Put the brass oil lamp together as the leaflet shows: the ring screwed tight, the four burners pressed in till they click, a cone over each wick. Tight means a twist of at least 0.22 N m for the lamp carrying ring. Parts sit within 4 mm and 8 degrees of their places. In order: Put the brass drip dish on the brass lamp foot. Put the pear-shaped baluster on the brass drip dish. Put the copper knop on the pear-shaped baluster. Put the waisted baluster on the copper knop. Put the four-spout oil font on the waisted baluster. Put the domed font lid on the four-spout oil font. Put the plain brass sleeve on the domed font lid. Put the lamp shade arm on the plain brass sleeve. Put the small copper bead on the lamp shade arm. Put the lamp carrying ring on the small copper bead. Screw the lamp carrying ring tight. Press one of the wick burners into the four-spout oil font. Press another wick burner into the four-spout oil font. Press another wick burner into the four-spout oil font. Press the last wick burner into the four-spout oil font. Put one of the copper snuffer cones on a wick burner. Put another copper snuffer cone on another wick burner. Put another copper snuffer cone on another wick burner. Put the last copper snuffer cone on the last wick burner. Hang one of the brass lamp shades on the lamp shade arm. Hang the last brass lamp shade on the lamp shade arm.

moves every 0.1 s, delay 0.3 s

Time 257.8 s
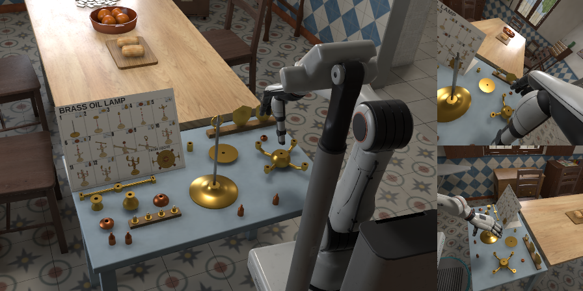C538 R557734585500600500474500596136t521485675i530648677m506649678r482650673l460647646e590642457

hold
Ri499500500m500497500
Ri497500500m500473498r500485502l500497502
Ri494500500m501438479r501441491l502469509
Ri493500499m502425446r502417458l509424494
Rm503448440r503433425l510416454
Rm502479459r502471437l506449436
R500500500m501496485l501487453
Rm500499491r501500493l500501482
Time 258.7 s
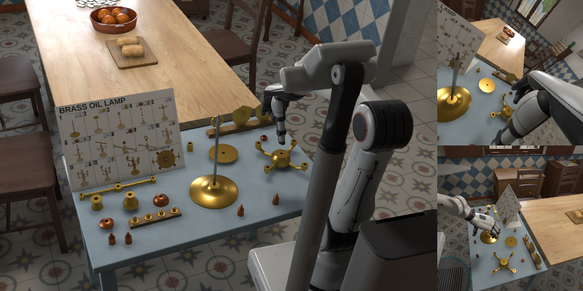C538 R557734585500600500474500597109t521484675i524647677m507582652r483585659l464605654e590642457

Ri500502499r500500497l501501493
R498504504500499501500t500501500i500501500l501501495
R494511511499498502500t500506502i500496501m500500497r500501497
R489520520498496504500t500503501i500504499m500500499r500501500
R484528528498494506500
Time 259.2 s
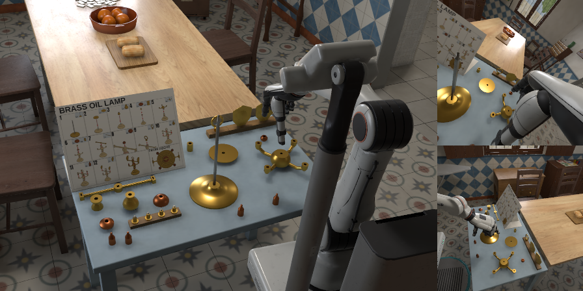C538 R557734585500600500474500596096t521484675i522642678m509562607r486557595l469554588e590642457

R481533533498494508500m500500501r500500501
R478534535497495510500
R477534535497495511500
R478534534497495512500
R478534534496496513500
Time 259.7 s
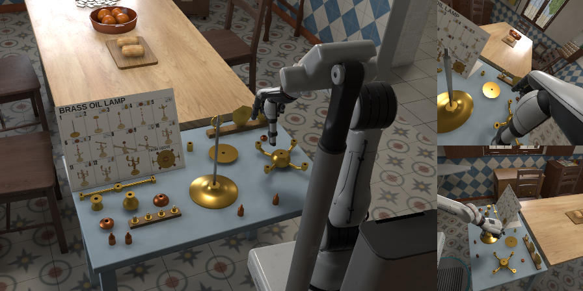C538 R550746597492600496465501594094t521488676i522644678m509562605r486557594l470555584e586641477

R479535536496496512500
R481534535497496511500
R482535535497496511500
R483535528498496509500
R485535519498497507500
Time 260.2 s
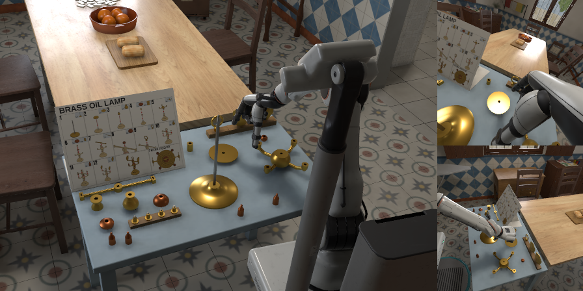C538 R537765616474595485455502589094t521488676i522645678m509562605r486557594l470555584e583652511

R487528509
R492518501
R496508498
R499502498501501501500
hold
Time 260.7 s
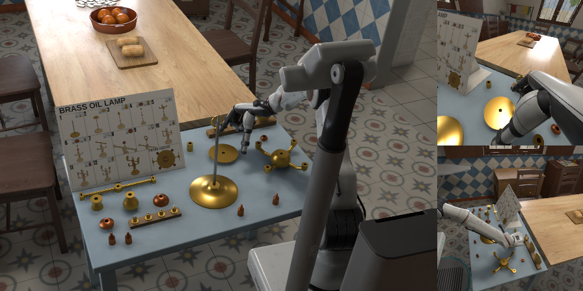C538 R528784629464590476448502586094t521488676i522645678m509562605r486557594l470555584e581669534

hold
hold
hold
hold
hold
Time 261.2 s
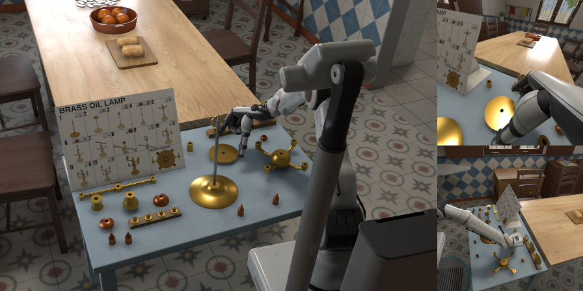C538 R527786629462590478449500586094t521488676i522645678m509562605r486557594l470555584e580670534

R500498499
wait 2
R500501499
R497507499
R493514499
R491518498
R491520497
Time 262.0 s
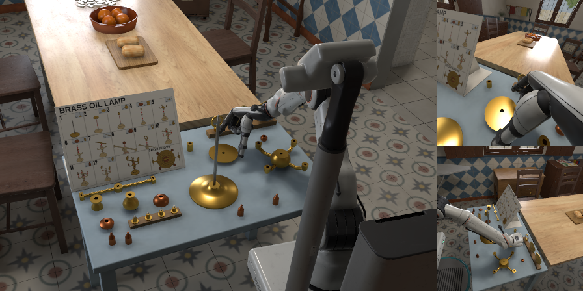C538 R526787629462590478449500586094t521488676i522645678m509562605r486557594l470555584e580670534

R494515497
R496510497
R498504498
hold
hold
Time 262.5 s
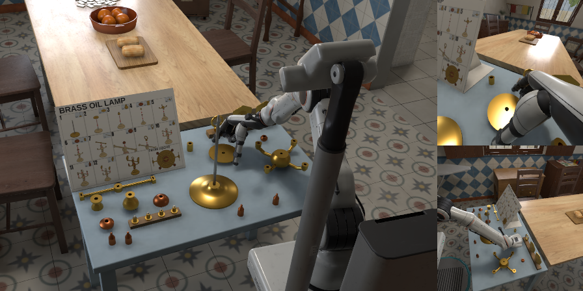C538 R522796628462590477449500586094t521488676i522645678m509562605r486557594l470555584e578674538

R501498499
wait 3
Rt500506500i500495500
Rt500512500i500489500
Rt500512500i500488500
Rt500511500i500490500
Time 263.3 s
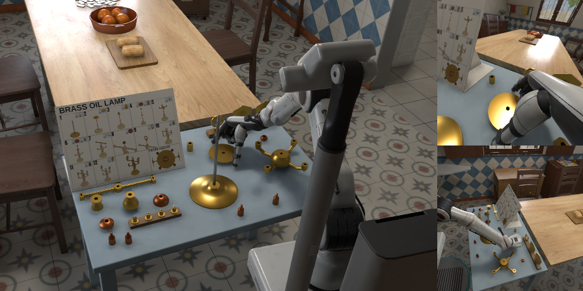C538 R522797628462590478449500586094t521488676i522645678m509562605r486557594l470555584e578674538

Rt500502501i500496501m500500499r500500499
Rt500502501i500496501m500500497r500500497l500501498
Rt500506501i500492501m500500496r500500496l501501497
Rt500506500m500500496r500500496l501501497
R500494499m500500497r500501497l501501497
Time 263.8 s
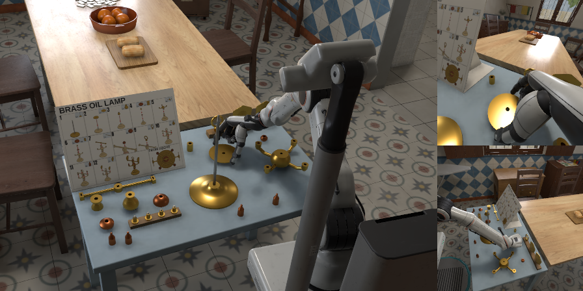C538 R522796628462590478449500586073t522503677i522632678m509562605r486557594l470555584e578674538

R500485498
R500473496500499500500t500503500i500495500m500500499l500500499
R500461492500498500500t500504500i500496500m500500498r500500499l500500499
R500455488500497500500t499498499i499504499m500500506r500499505l500499505
R500469490r500498504l501498504
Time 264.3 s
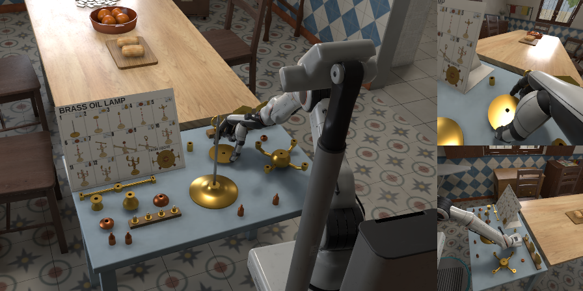C538 R522794628462590478449500586065t522507677i522624679m509562600r486558589l470557580e578673536

Rr500500503l501499504
Rt500499500i500501500r500500502
hold
hold
R505504503500501500500t500496500i500503500
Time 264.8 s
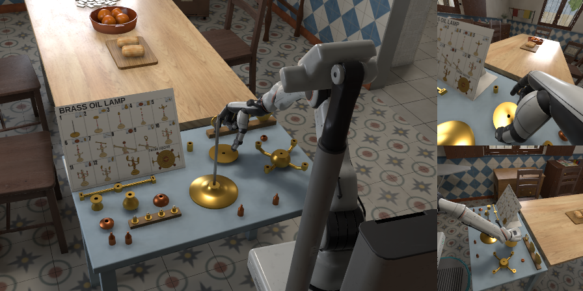C538 R521778624463590477447500585067t521506676i521627678m509562605r486557592l470555584e579664528

R510509507t500491500i500509500
R512512509500501500500t500486500i500514500
R513511509500502500500t500487500i500512500
R511509507t500492499i500507499
R507505504
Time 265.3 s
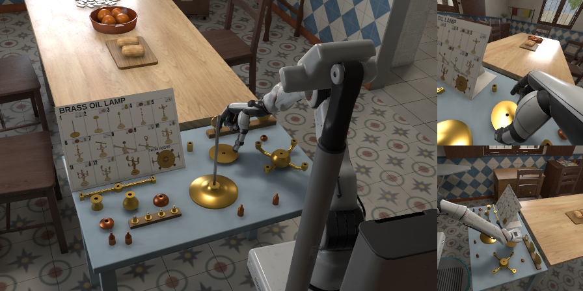C538 R523780625463590477447500585074t521502677i521631678m509562605r486557594l470555584e579666530

R503502502
hold
Rt501499500
Rt500499500
hold
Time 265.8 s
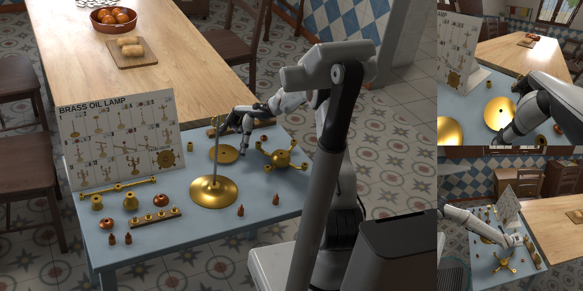C538 R528785629462590477449500586091t521489676i521640679m509562605r486557594l470555584e581669534

hold
R495506498
R490514498
R488519496
R490518496501501500500
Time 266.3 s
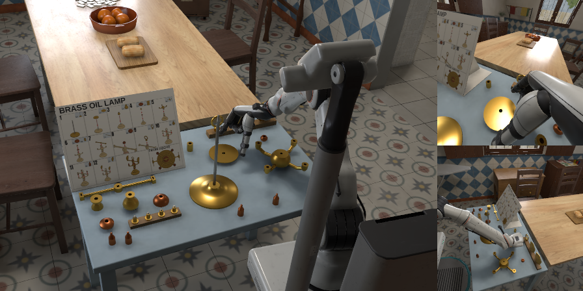C538 R528785629462590478449500586092t521488676i521640679m509562605r486557594l470555584e581669534

R494514496
R496509496
R498504498
hold
hold
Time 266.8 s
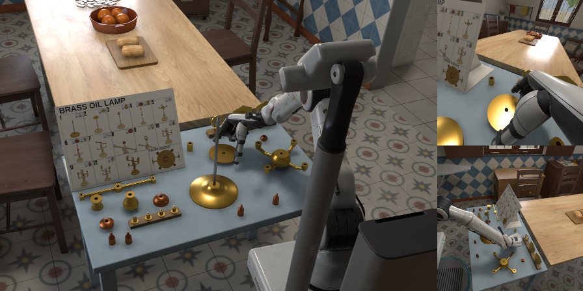C538 R522794628462590478450500586092t521488676i521640679m509562605r486557594l470555585e578673537

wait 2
R501500499
R500502499
R500503499
R500503499
R501502499500500501500
R501503500
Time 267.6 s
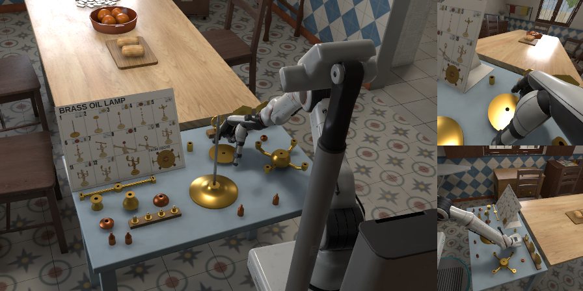C538 R522796628462590478450500586092t521488676i521640679m509562605r486557594l470555585e578674537

R501502500
R500500499500499500500
hold
R500499499500500500500
hold
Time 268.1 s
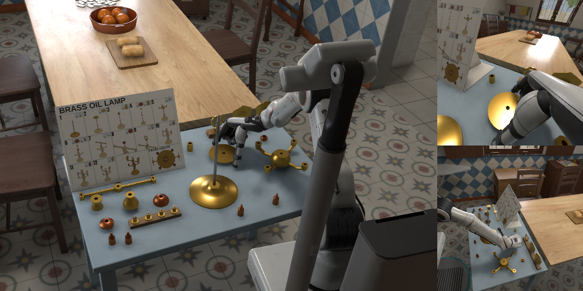C538 R522798628462590478450500586092t521488676i521640679m509562605r486557594l470555585e578675538

R501500500
R501501500
R500502499
R500503499
hold
Ri500505498
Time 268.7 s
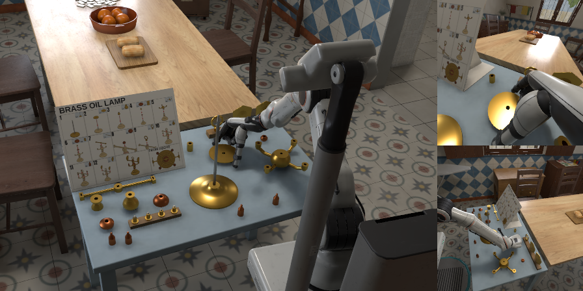C538 R522798628462590478449500586092t521488676i521640679m509562605r486557594l470555585e578675538

Ri500506498
Ri500507498
Ri500508497
R500499499
hold
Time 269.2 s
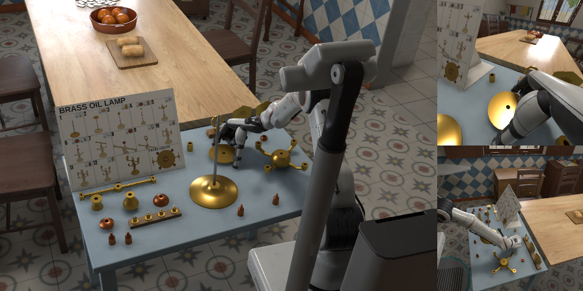C538 R522799628462590478449499586092t521488676i522641679m509562605r486557594l470555585e578676539

Ri500505498
Rt500506501i500500499
R501498499t500511501i500493500
Rt500513500i500492499
Rt500511500i500492499
Rt499499500i499502500
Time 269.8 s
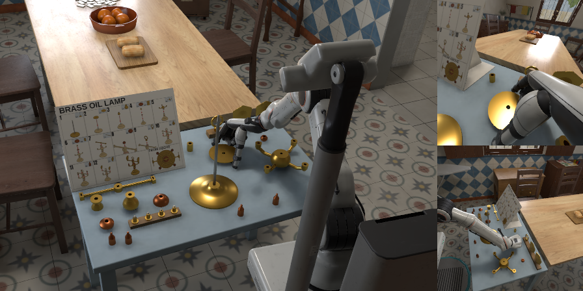C538 R522799627462590478449500586091t521489676i522641678m509562605r486557594l470555585e578676539

Rt499504501i500495502m500500498r500501498l500500498
Rt499515501i500485502m500499495r500500496l500500496
Rt500521501i501478501r500500496l501500496
Rm500500495r500500496l501501496
Rm501500495r500500496l501501496
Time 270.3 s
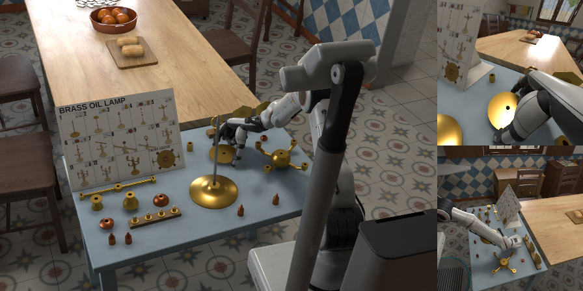C538 R522798627462590478449500586078t522499677i521636679m509562605r486557593l470555584e578675539

Rr500500496
Rm500500496r499501496l500501497
Rm500500496r499501496l500501497
hold
Rm500501496r500501497l500501497
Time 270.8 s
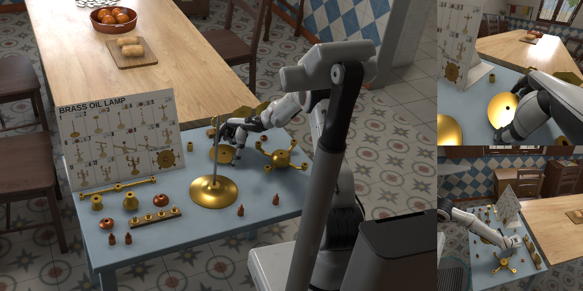C538 R522798628462590478449500586073t522502677i522632679m509561597r486557586l470556577e578675539

hold
R500497499m500501497r500502498l500501498
R500488499m500502498l500501499
R500475498500499500500
R499461495500496500500r499502499
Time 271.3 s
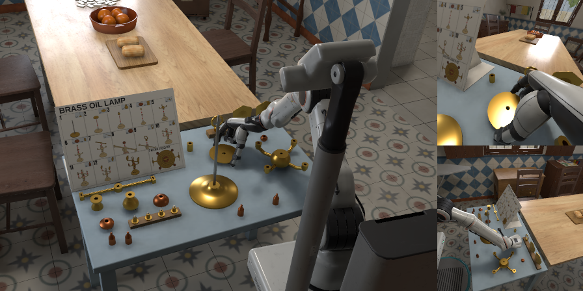C538 R522798628462590478449500586074t522502677i522632679m509562591r486558581l469558573e578675539

R499453492500493500500
R498449489500491500500
R498449486500489500500
R497447485499488500500
R497449485499488501500
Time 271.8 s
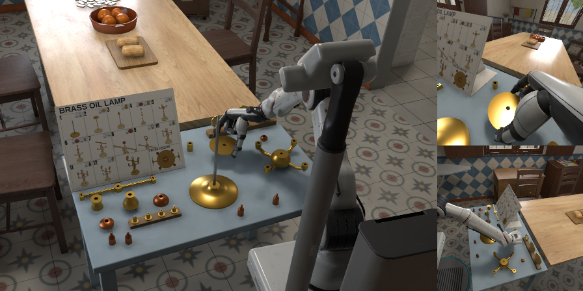C538 R521784625463590476445500583074t521502677i521631679m509564589r485561580l469559572e579668533

R497448483499487501500
R497449480499487500500
R497449479499487500500
R497450479498486500500
R496451479498485500500
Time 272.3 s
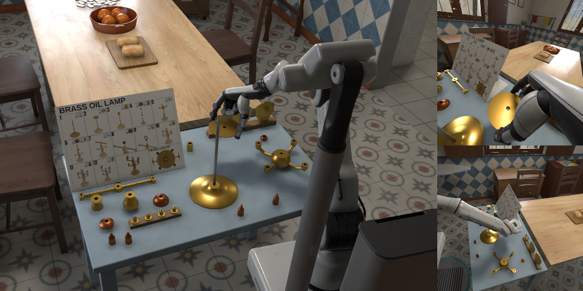C538 R520757617469590470429499570074t521502677i521631679m509564589r485561580l469559572e580660523

R494452479498484501500t502519500
R492451479499483501500
R491454481499483500500
R491459483498485500500
R493466486498488500500
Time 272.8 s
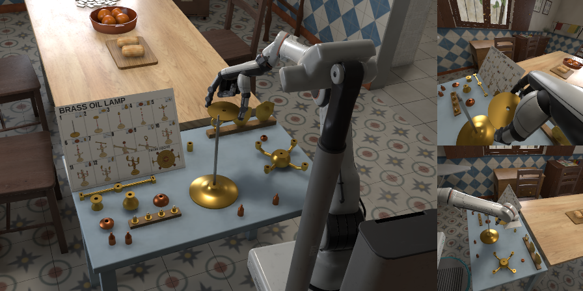C538 R518731605478590463413499549074t521502677i521631679m509564589r485561580l469559572e579655517

R496478490498492500500
R498489494498495500500
hold
hold
hold
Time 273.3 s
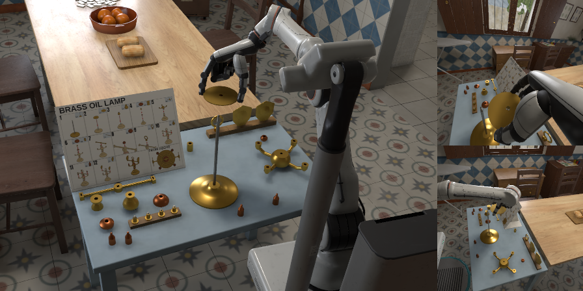C538 R514713597488590459404500527074t522502677i521631679m509564589r485561580l469559572e577656518

hold
hold
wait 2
R501498490
R501499481501500500500
R500498474
